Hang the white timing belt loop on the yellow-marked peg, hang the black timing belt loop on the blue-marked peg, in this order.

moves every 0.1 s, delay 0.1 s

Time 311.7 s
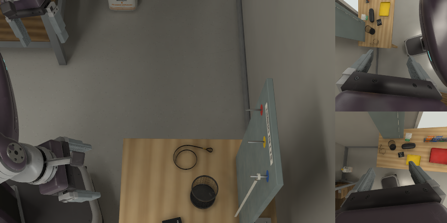C564 R463737333551584520523510403094e390645351 L431738415525590463405531511094e361645433

hold
R500502500 L500502500
R500508500e500508500 L500508500e500508500
R500515500e499517501 L500516500e499517500
R500522501e500522500 L500522501e500522500
R500527501e504521497 L500526501e504521500
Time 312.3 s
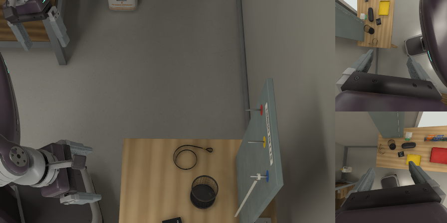C564 R463743333551584520523510403094e390651351 L431744415525590463405531511094e361651434

R500524500e503521498 L500524500e503521500
R500521500e501521500 L500522500e501521500
R500519500e499521501 L500519501e499521500
R500520501e500521500 L499520501e499521500
R500520501e500521500 L500520500e499521500
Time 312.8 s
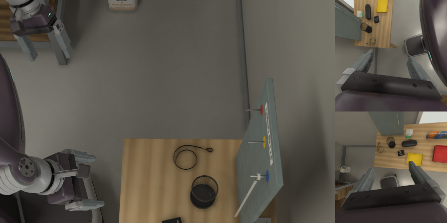C564 R463756333551584520523510403094e391662350 L431757415525590463405531510094e362662434

R500519500e499521501 L500519500e499521500
R500514500e495521503 L500514500e495521500
R500507500e496514503 L500507501e496513500
hold
L500500500
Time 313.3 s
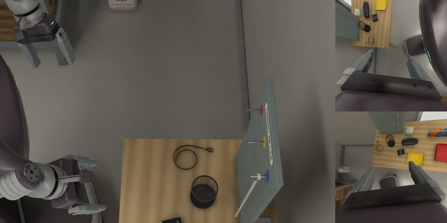C564 R463762332551584520523509403094e389671351 L431763415525590463405531511094e361670433

hold
hold
R506500501500500499460
R514500502499501499460
R524500502499501498460
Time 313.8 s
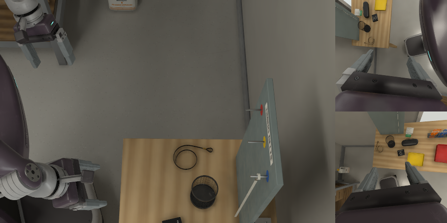C564 R466762333551584519522509403054e391670349 L431763415525590463405531511094e361670434

R533500503499502496476
R541501503498502495500
R547500504498503494500
R550500504498504494500
R550500504498504493500
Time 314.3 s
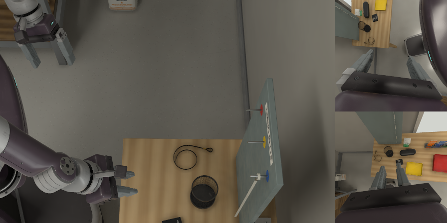C564 R488763334558580514519504402030e406671342 L431763415525590463405531510094e361670434

R551499505498504493500
R550498504499505493500
R550498504499506492500
R550498504499506492500
R550498505500506492500
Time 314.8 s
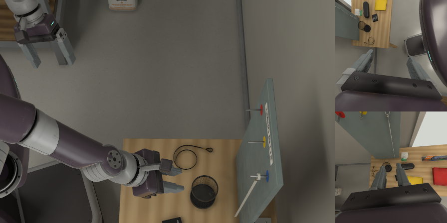C564 R516763336568573507510500400030e424677341 L431763415525590463405531510094e361670434

R548498504500507492500
R542498503500506493500
R534498503500504494500
R524497502500503495500
R514497501500502497500
